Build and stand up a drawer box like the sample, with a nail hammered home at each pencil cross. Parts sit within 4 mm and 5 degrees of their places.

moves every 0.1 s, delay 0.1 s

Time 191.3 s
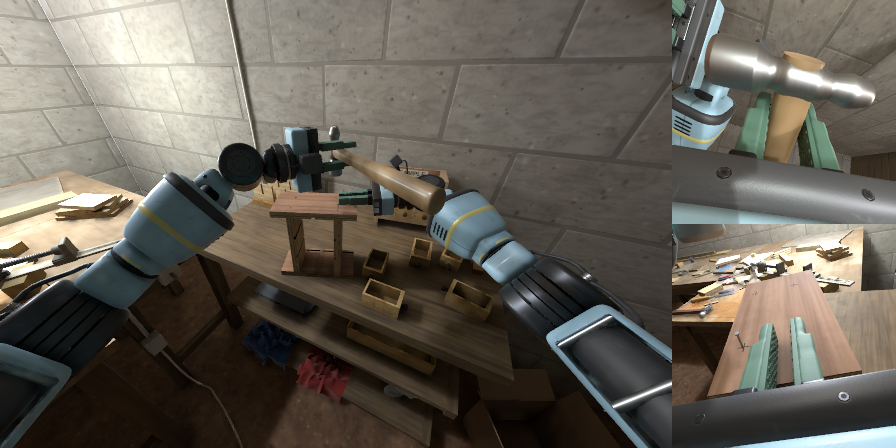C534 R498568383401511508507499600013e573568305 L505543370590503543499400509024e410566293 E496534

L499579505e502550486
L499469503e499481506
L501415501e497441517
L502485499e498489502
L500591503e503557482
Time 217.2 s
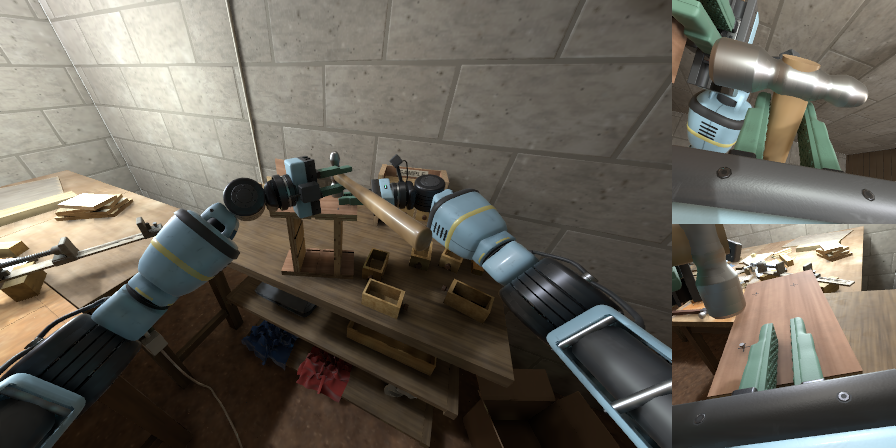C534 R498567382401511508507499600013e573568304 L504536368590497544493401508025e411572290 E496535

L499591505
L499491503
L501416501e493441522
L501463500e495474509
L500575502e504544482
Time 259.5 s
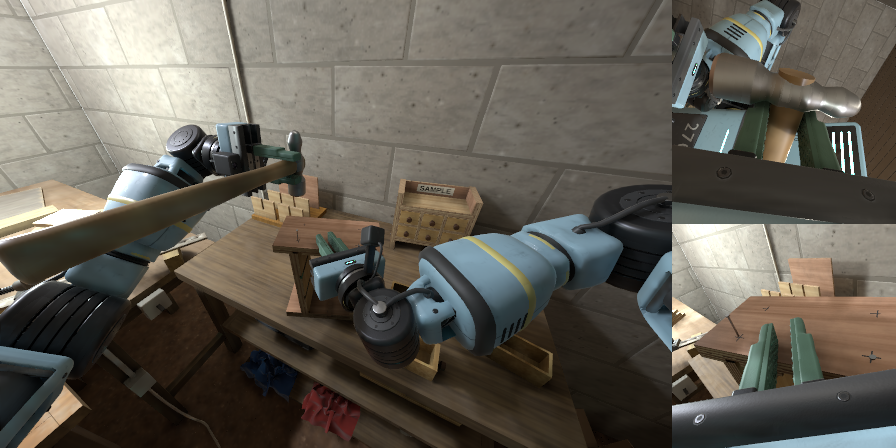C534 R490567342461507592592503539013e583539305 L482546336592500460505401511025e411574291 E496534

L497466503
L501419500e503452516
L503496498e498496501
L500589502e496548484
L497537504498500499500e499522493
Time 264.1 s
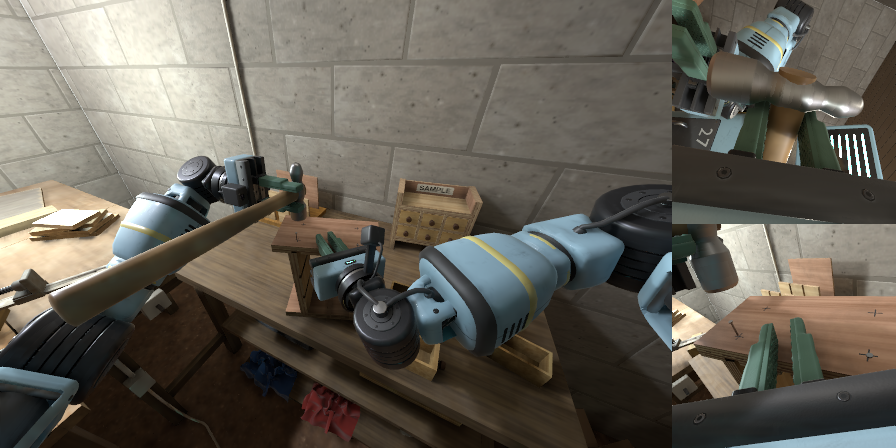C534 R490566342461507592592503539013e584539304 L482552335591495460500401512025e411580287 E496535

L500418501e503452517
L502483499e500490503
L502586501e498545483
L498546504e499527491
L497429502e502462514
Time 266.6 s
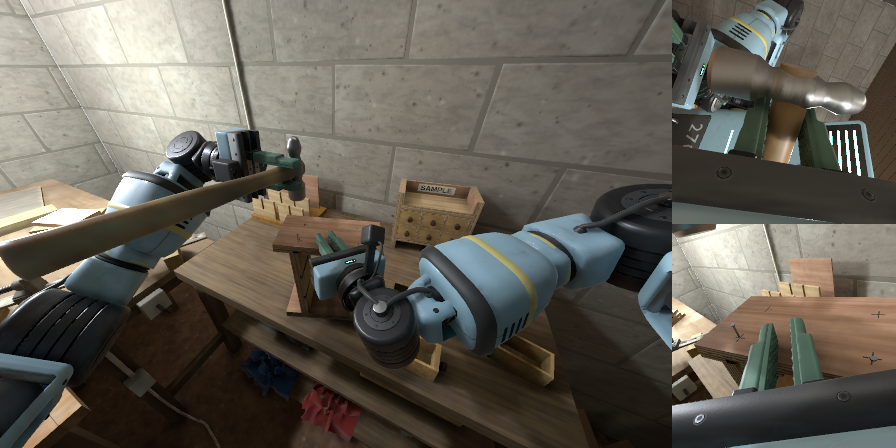C534 R490567342461508592592503539013e583539305 L482541335591501460505400509025e410572291 E496535

L497527504e500515495
L498419501e503455516
L501449500e501471511
L502556500e498528489
L499580504e498542485
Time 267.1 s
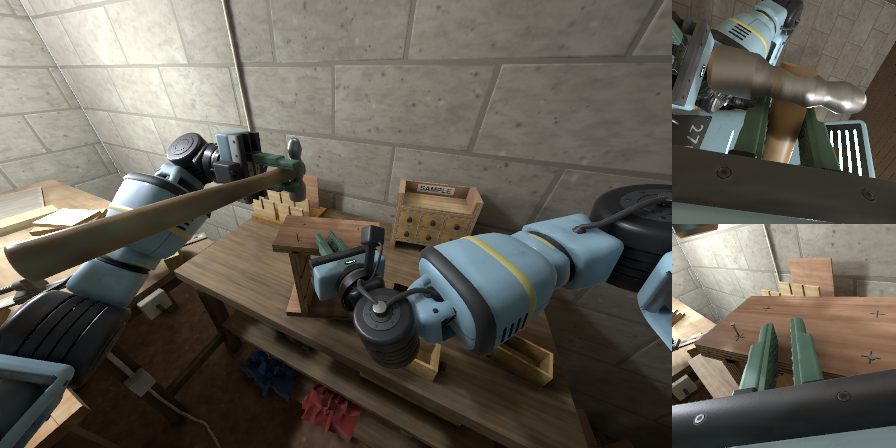C534 R490567342461507592592503539013e583539305 L482547335592500460504401509025e410576290 E496534

L497478502e500489505
L500419501e502453517
L502485499e500490503
L502587501500500500500e498545483
L498548504e499527491
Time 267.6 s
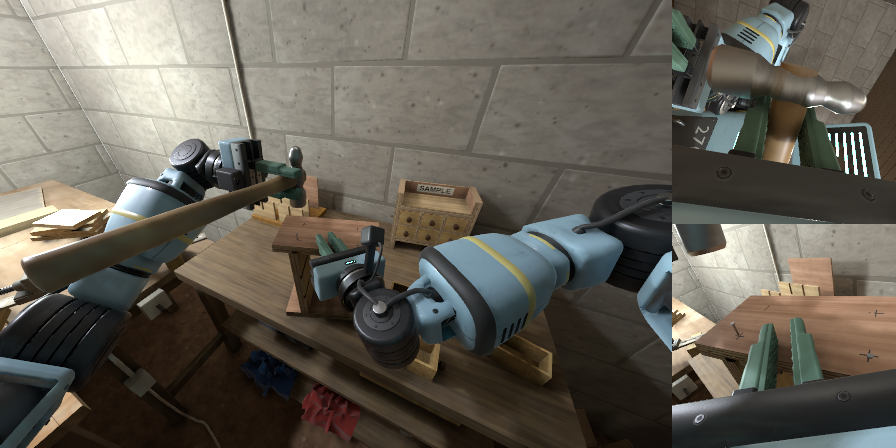C534 R490567342461507592592503539013e583539305 L482553335591500460504401509025e410579288 E496534

L498429502e503462514
L501439501e501466512
L502544499e498522491
L499584503e498546484
L497487503e501494503
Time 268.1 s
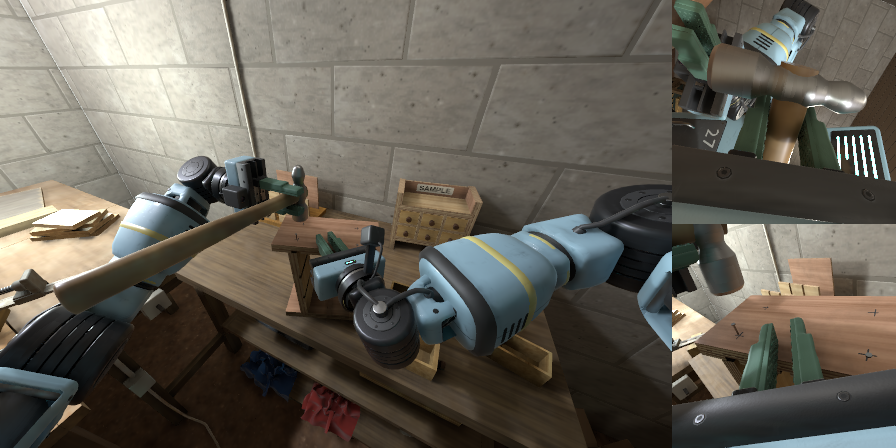C534 R490566342461507592592503539013e584539304 L482554334591498459502400510025e411580287 E496534

L500418501e502453517
L502483499e500490503
L502586501e498544483
L498546504e499526491
L497428502e502462514
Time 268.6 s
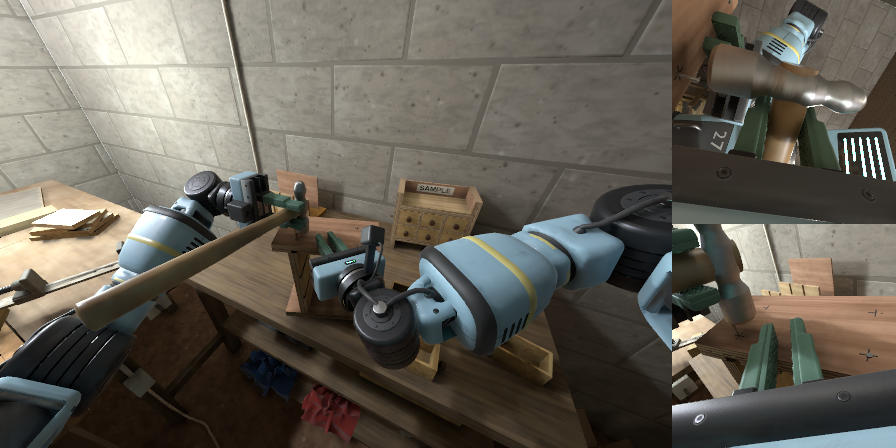C534 R490566342461508592592503539013e584539304 L482553334591498459502401510025e411579288 E496534

L501439501e501466513
L503543499e498521491
L500584503e498545483
L497487503e501494502
L500418501e503453517
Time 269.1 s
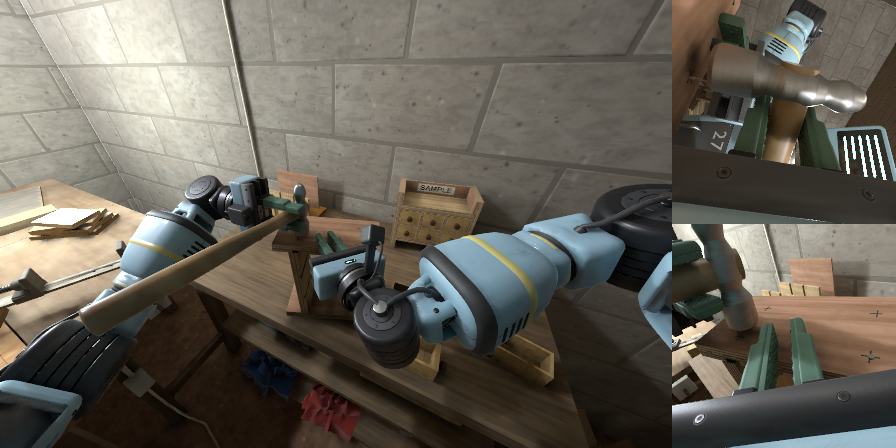C534 R490566342461507592592503539013e584539304 L482549335591498460503401511025e412577288 E496535

L502486499e500492503
L501585501e498544483
L497539504e499522492
L498422502e502458515
L501449500e500471511
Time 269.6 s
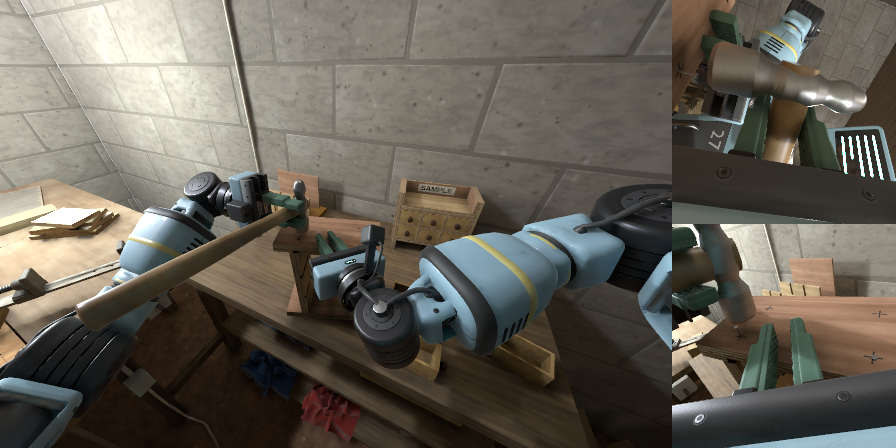C534 R490566342461508592592503539013e584539303 L482540335591499459503401510025e412572290 E496535

L503560499e498530488
L499573504
L497465503
L500423501e502457516
L503509498e498503498
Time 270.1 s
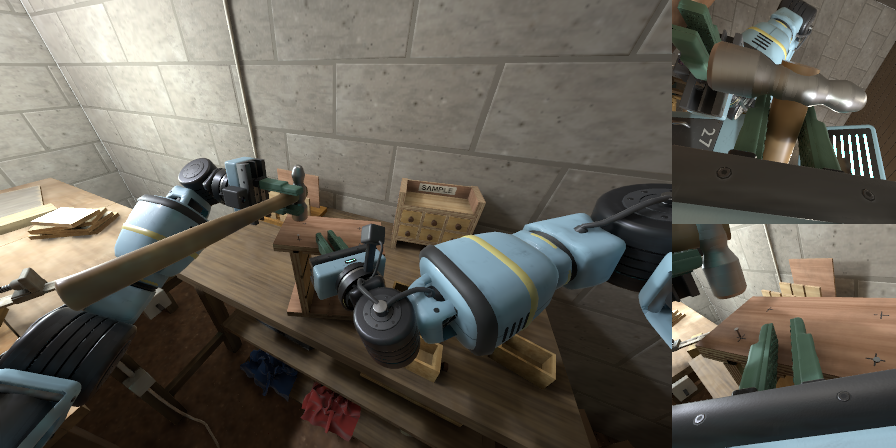C534 R490567342461508592592503539013e584539304 L482536334591500459504400509025e412570291 E496535

L501587502e497545483
L497516503e499510497
L498415501e502453517
L501464500e500479507
L503574501e499538485
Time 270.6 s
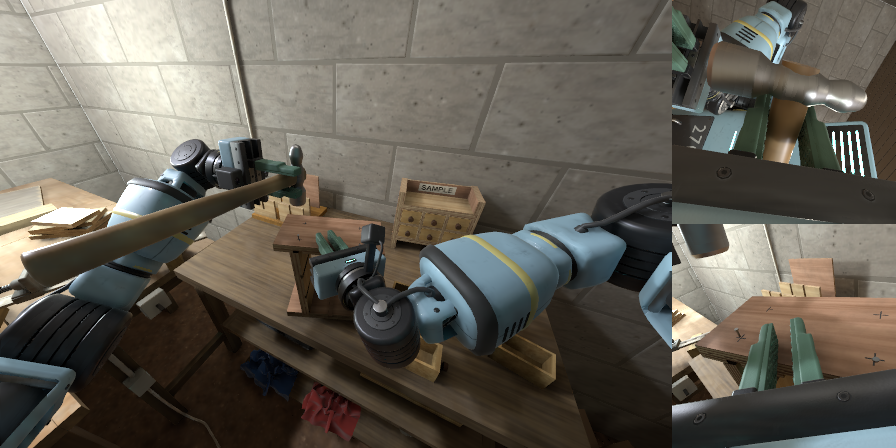C534 R490567342461508592592503539013e583539304 L482537335591501459505400508025e411570292 E496535

L499579504e499543484
L497493502e499497501
L500467502
L501476500
L500495500
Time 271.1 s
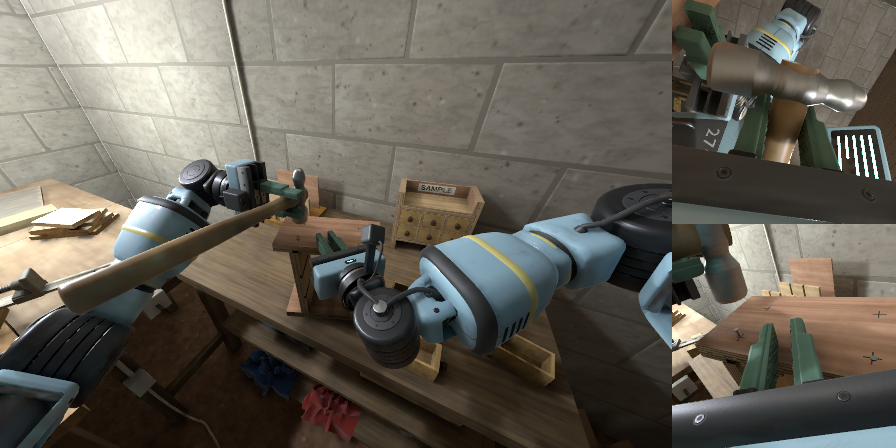C534 R490566342461508592592503539013e583539304 L482547335591500459504401509025e410576289 E496535

hold
hold
hold
L496463497
L493443493e495473507
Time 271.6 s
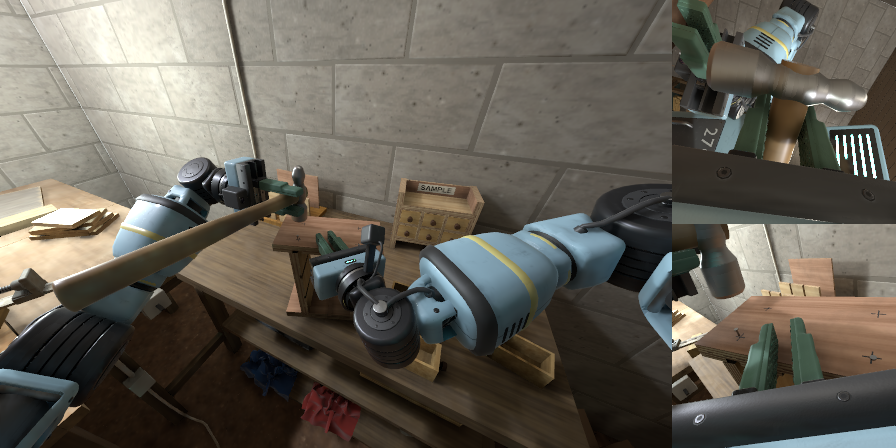C534 R490566342461507592592503539013e584539304 L481541334591499459503401510025e411574290 E496535

L494507494502500500500e491507494
L498597500e494552478
L499558503e499532487
L499443502e502469512
L501427501
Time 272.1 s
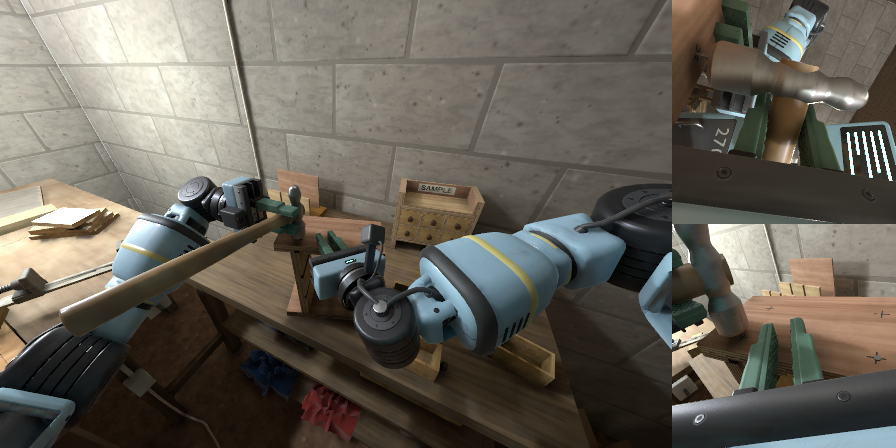C534 R490566342461508592592503539013e584538304 L480544332591499459503400509025e409576288 E496535

L502521499
L500589503e498548481
L497514503e498508497
L499414501e501452518
L502455499e500475509
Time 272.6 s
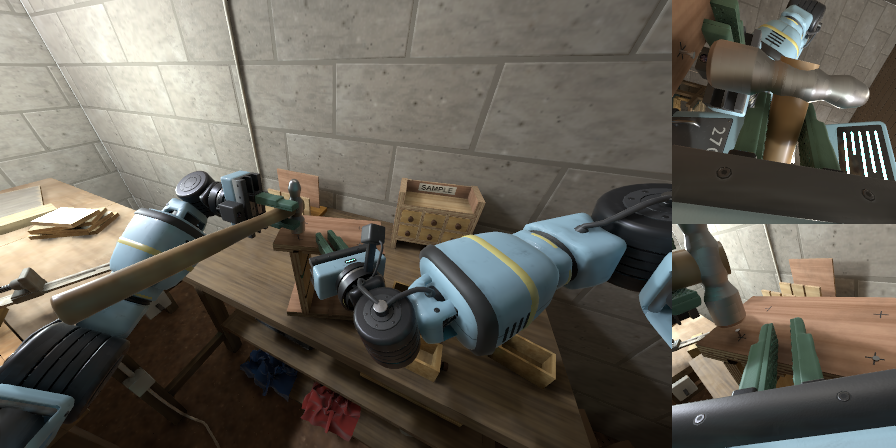C534 R490566342461508592592503539013e584538304 L480538332591499459503400509025e409573289 E496535

L502569500e498535485
L498575504
L497467503
L501418500e501454518
L503497498e497497500
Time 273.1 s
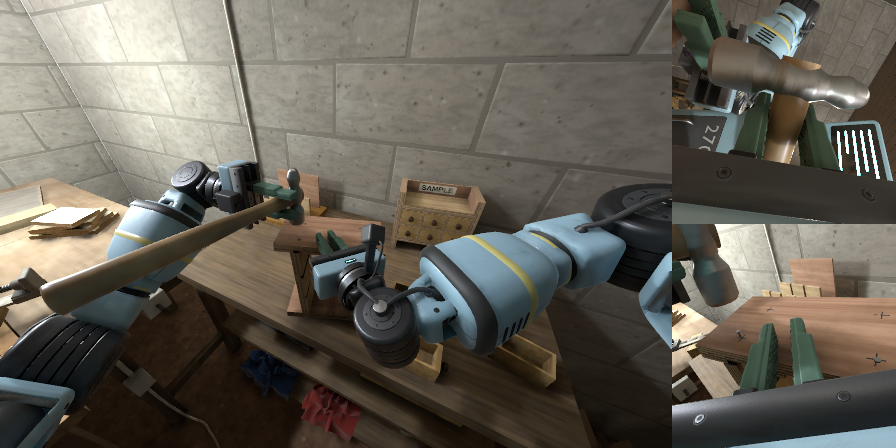C534 R490566342461508592592503539013e584539304 L480536332591500459504400508025e409571290 E496535

L500590502e497546481
L497536504e499521492
L498421502e503458517
L502445499499500503500e501469512
L503557499e498528487
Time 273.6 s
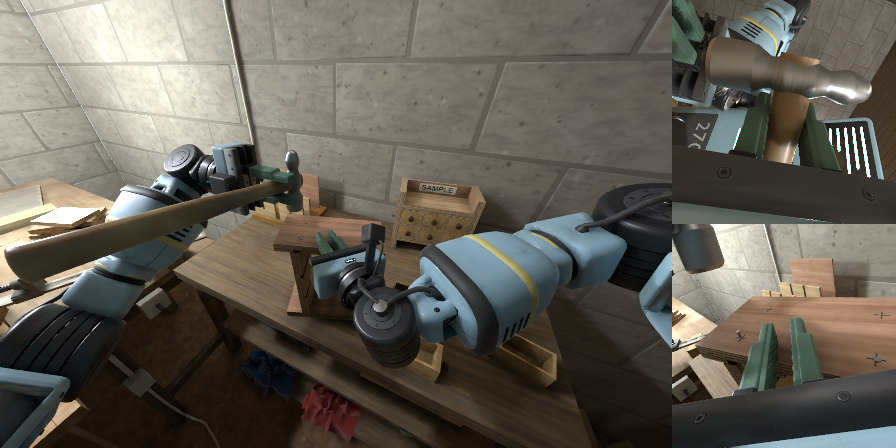C534 R490567342461508592592503539013e583539304 L479536332591501459505400507024e408571290 E496535

L499580504e498543483
L496476503e501488506
L500420501e501454519
L503493498e499495501
L502589502e498546481
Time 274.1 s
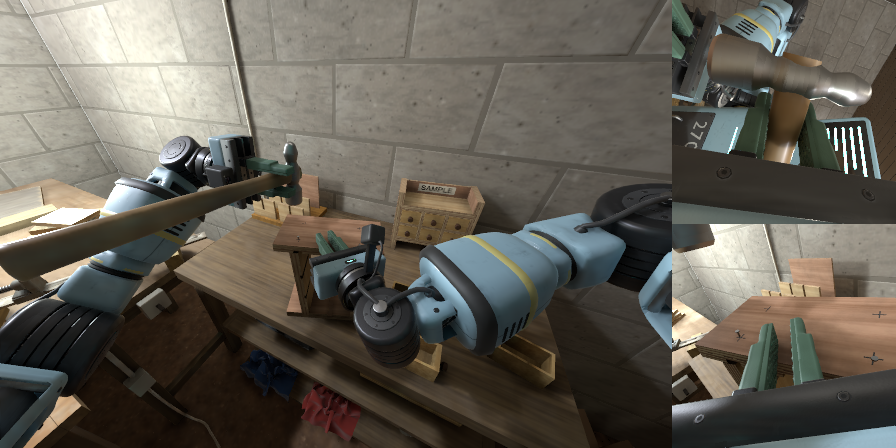C534 R490567342461508592592503539013e583539305 L480548332592501460505400509024e408574290 E496534

L497536504e499520492
L497423502e503459517
L501445499e500468512
L503557499e498528487
L499578504e498542483
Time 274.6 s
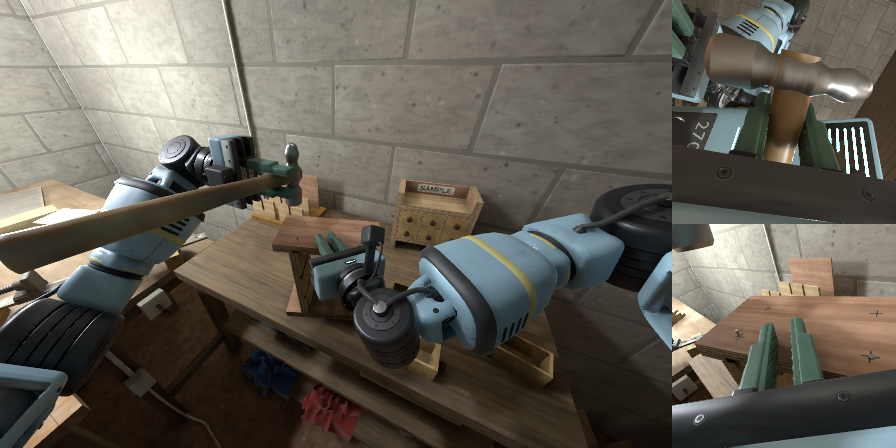C534 R490567342461508592592503539013e583539305 L480549333592501460505400508024e408578288 E496534

L497475503e501488506
L501420500500501503500e502455518
L503494498e499495500
L501588502e498545480
L497536504e499521491
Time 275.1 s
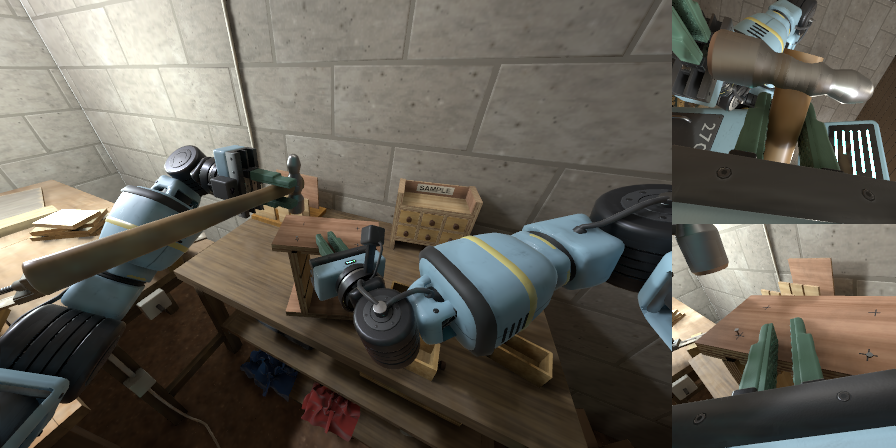C534 R490566342461507592592503539013e583539304 L480555332591500459505401509024e408581286 E496534

L498422502500500500500e502460515
L502447499e500472511
L502559499e498530486
L499574504e498540484
L497464503e501482507
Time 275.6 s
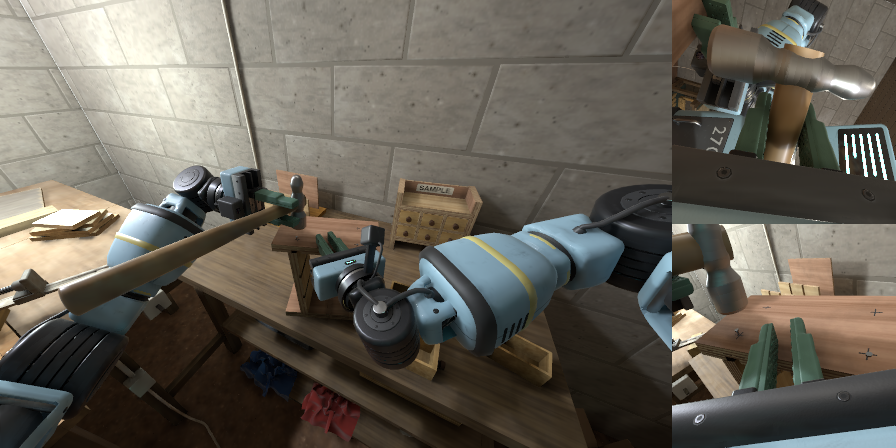C534 R490566342461507592592503539013e584539304 L480555332591498459502400509024e409582285 E496534

L500424501e502457517
L502509498e499504497
L501587502e498545481
L498515504e499509496
L499416501e502455518
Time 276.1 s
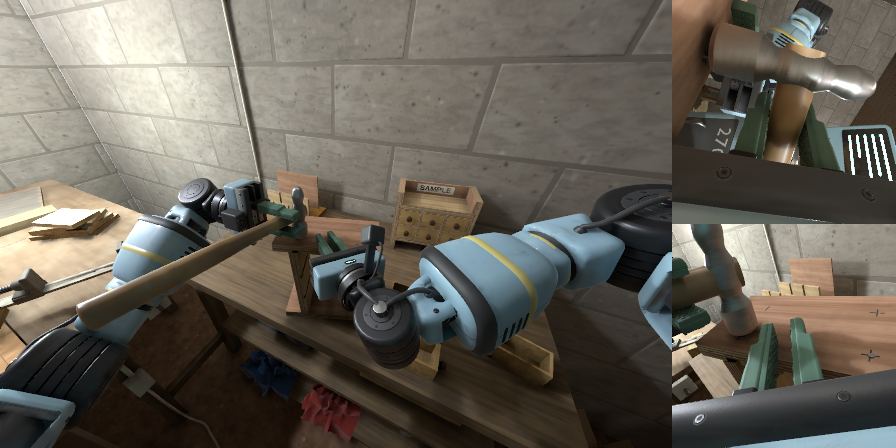C534 R490566342461507592592503539013e584539304 L480552332591499459503401510024e409580286 E496535

L502465499e499481507
L502573500e498538483
L498578504e499542482
L497495502e499498500
L501465501e499480508
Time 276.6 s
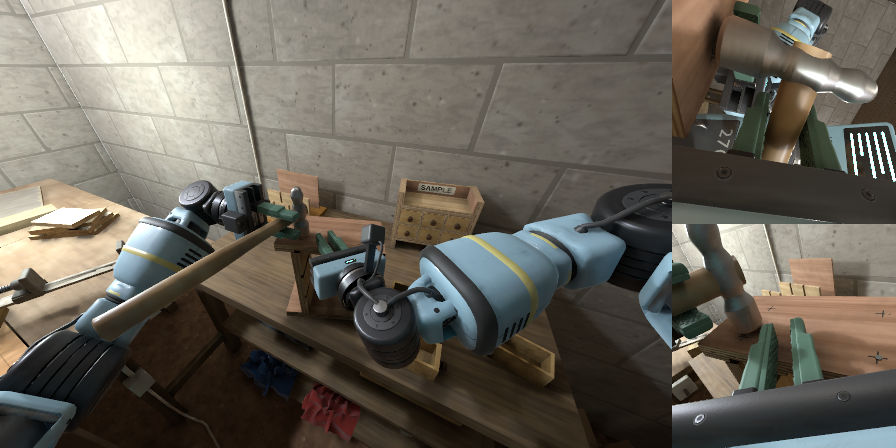C534 R490566342461507592592503539013e584539304 L480553332591499459503400509024e409581286 E496535

L502476500e499487505
Le499496501
hold
L499498501
L497473498500500499500
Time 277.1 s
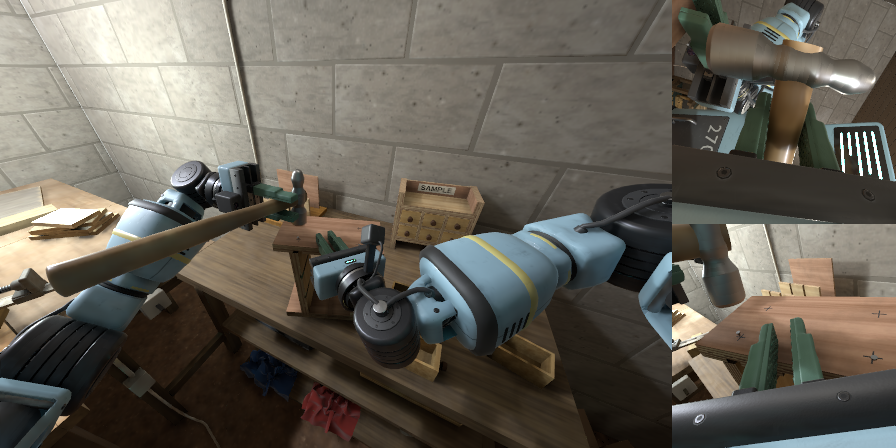C534 R490566342461508592592503539013e584539304 L480547332591500459505401509024e408578287 E496535

L493439494501500499500
L494484495502500499500e494496498
L498576500e493540481
L499584504e497545480
L499478502e501490504
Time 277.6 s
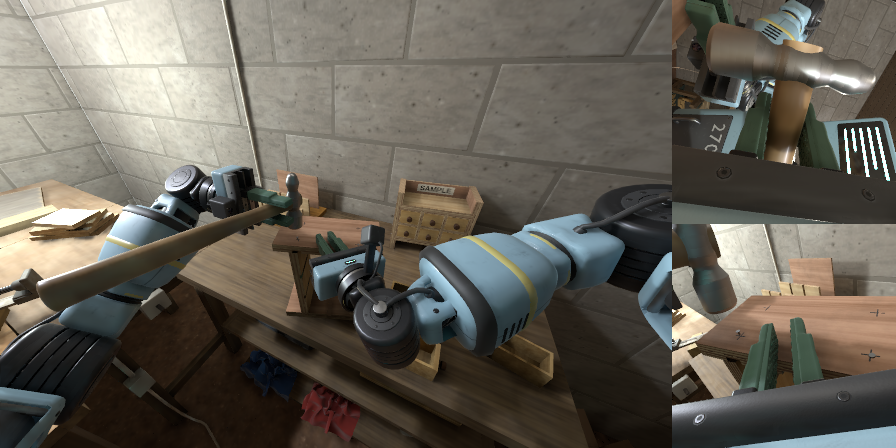C534 R490566342461507592592503539013e584538304 L478556330591498460501400508024e407584284 E496535

L501415499e501453519
L502486498e499492502
L501588502e499545480
L498549505e499526489
L497433502e501465515
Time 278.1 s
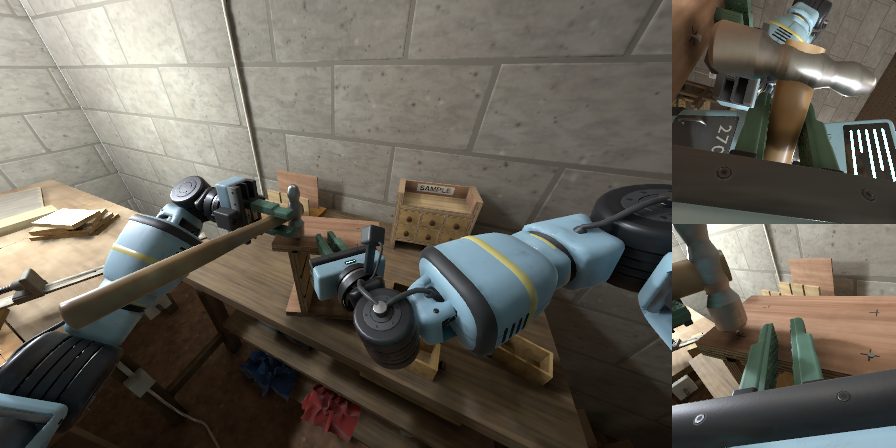C534 R490566342461507592592503539013e584538304 L478555330591498459501400508024e407583284 E496535

L501431499e500463515
L503535499e499518491
L500589503e499547479
L497502503e500503498
L499413501e501453519
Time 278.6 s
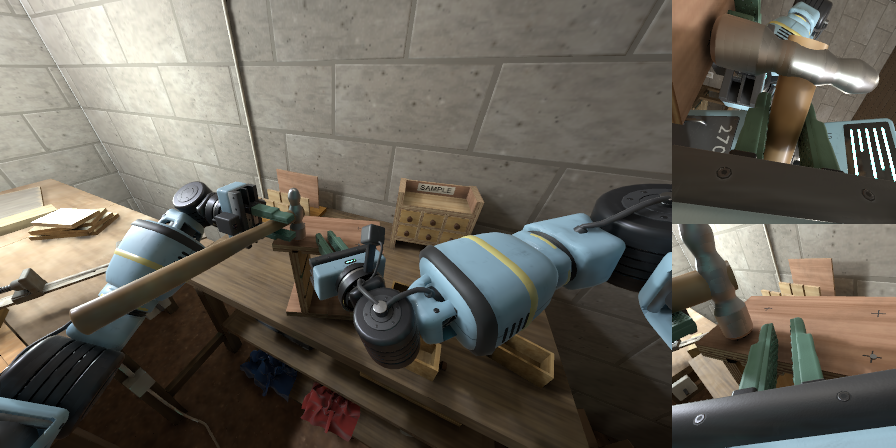C534 R490566342461507592592503539013e584538303 L478551330591498460501400509024e407582285 E496535

L502466499e499481507
L503577501e498539482
L499566504e499536485
L496449502e501475510
L500426499e500459517
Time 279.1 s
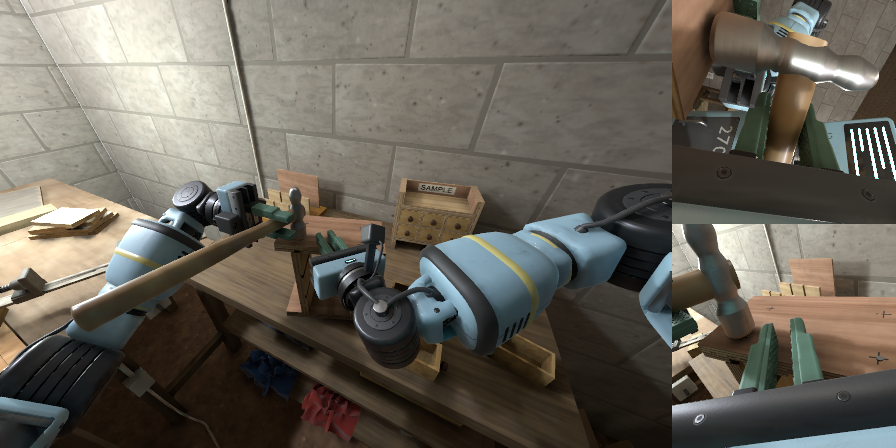C534 R490566342461508592592503539013e584539303 L477538330591499459502400507024e407578286 E496535

L503520498e499509495
L501589503e499547480
L497512504e500508497
L498415501e501455518
L502463498e499479508
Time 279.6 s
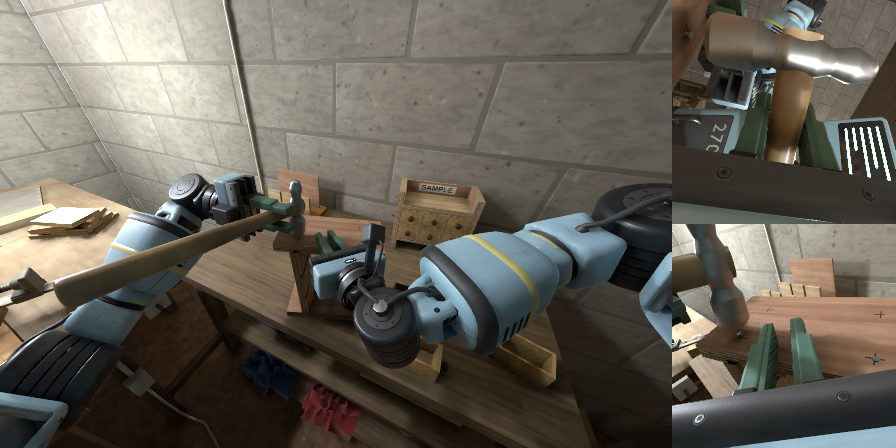C534 R490566342461508592592503539013e584539304 L477534330591500459503400507024e407575288 E496535

L503576501e499537483
L499567505
L496449502e501475511
L500426499e500461516
L503521498e499511494
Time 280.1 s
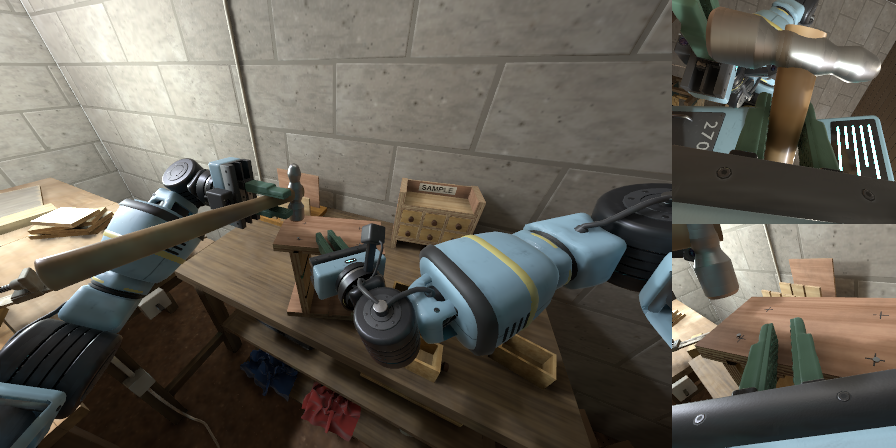C534 R490566342461508592592503539013e584539304 L477536330591501459504400507024e407573289 E496535

L501592503e499547479
L498539504e500520491
L499469502e499483507
L502466500
hold
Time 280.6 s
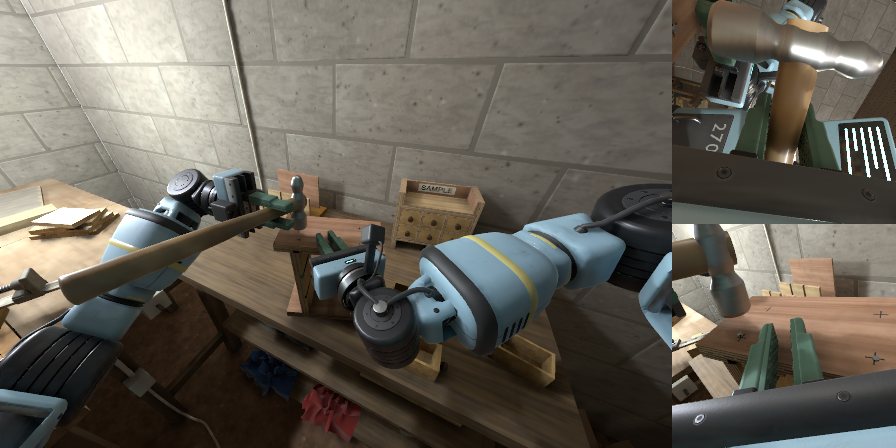C534 R490566342461508592592503539013e584539304 L478547330591500459504400508023e406579286 E496535

L499500501
hold
L498490500501500500500
L495461495505500500500
L492460492508500500500
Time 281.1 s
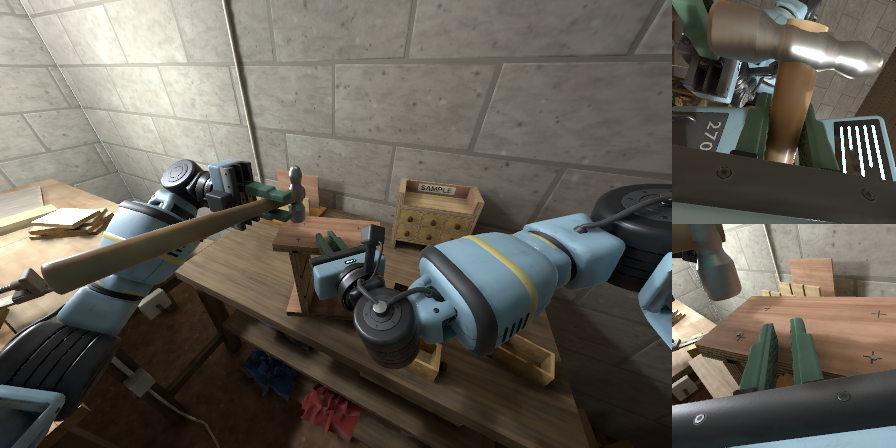C534 R490566342461507592592503539013e584539304 L477540329591501459503400506023e406576287 E496535

L495533495e491517489
L499600502e494550474
L499538503499500499500e499520490
L499425501e502461518
L501438499e500467515
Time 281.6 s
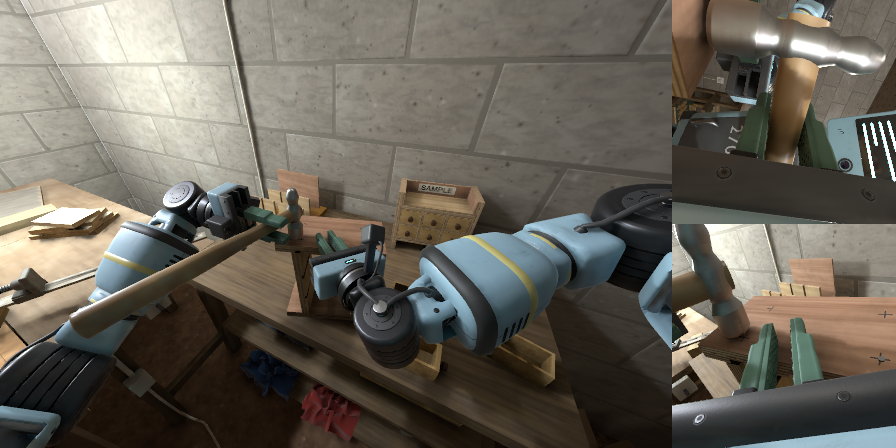C534 R490566342461508592592503539013e584539304 L475543328591502460503400501023e405578285 E496535

L502546500e498523488
L500586504e499545479
L497492503e500497502
L499415500e501454521
L502475498e499486506
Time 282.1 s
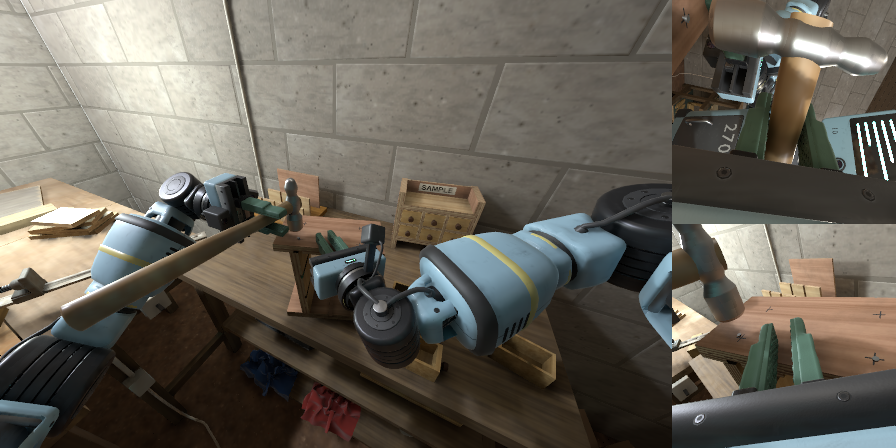C534 R490566342461508592592503539013e584538304 L475539328591503460503400500023e404575287 E496535

L502583501e499542479
L498559504e500532485
L497443502e501471514
L501426500e500459519
L503523499e499511494
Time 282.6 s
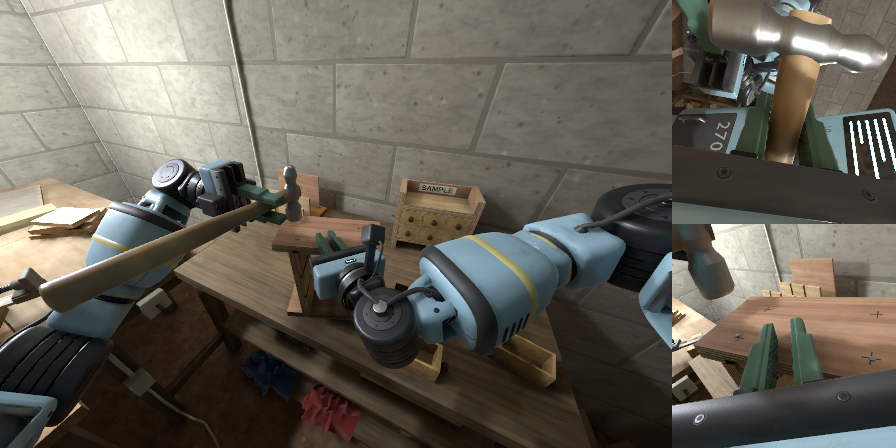C534 R490566342461508592592503539013e584539304 L475538327591504460504400499023e404575287 E496535

L500590503e499546478
L497515503e500510496
L499417501e502455521
L502456499e500475511
L502569501e499534483
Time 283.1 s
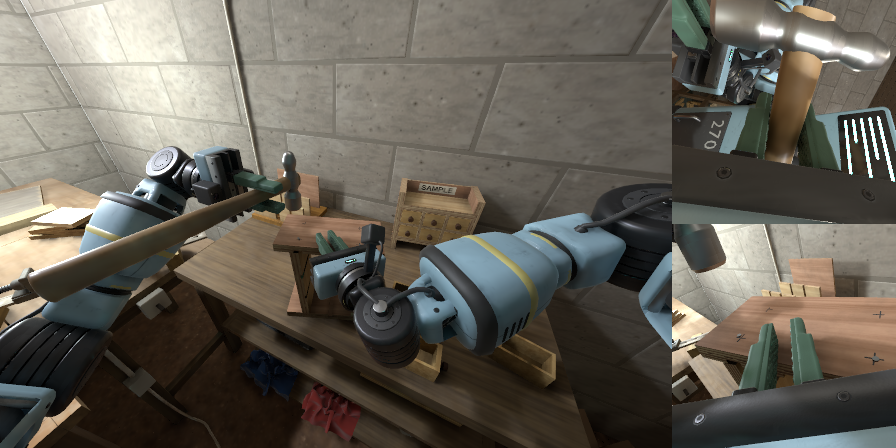C534 R490567342461508592592503539013e583539304 L475539328591504459504400499023e404576287 E496535

L499575504e498540482
L497467502e500485508
L500419500e501457520
L502498499e500498499
L501590502e500545478
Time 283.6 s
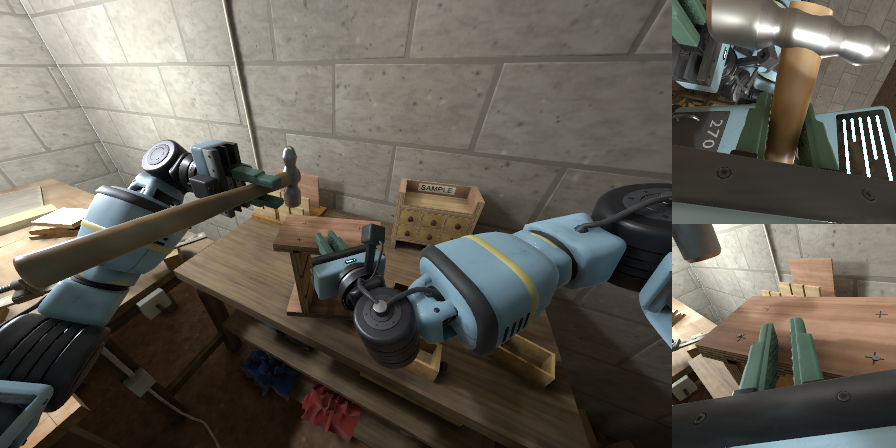C534 R490567342461508592592503539013e583539305 L475544328591505460504400498023e403578286 E496535

L498555503e500530486
L498473501e499487507
L502459500
hold
L499500501
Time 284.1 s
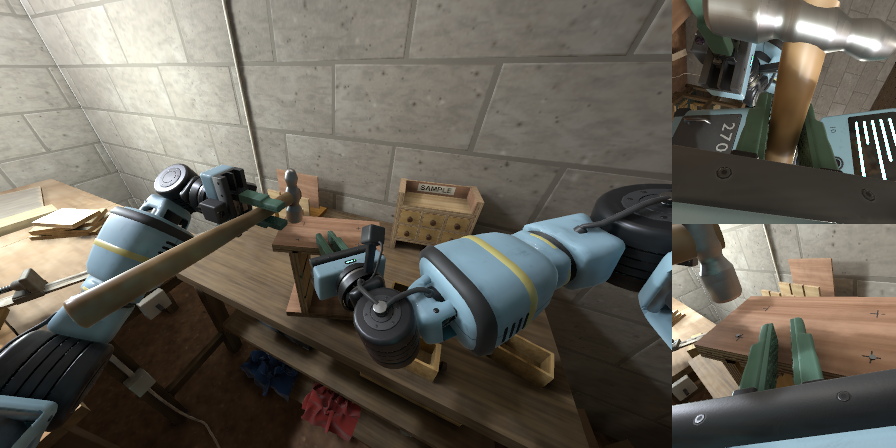C534 R490566342461507592592503539013e583539304 L476548327591503460503400500023e404581285 E496535

L498500502
hold
hold
L500489501
L500478500502500499500
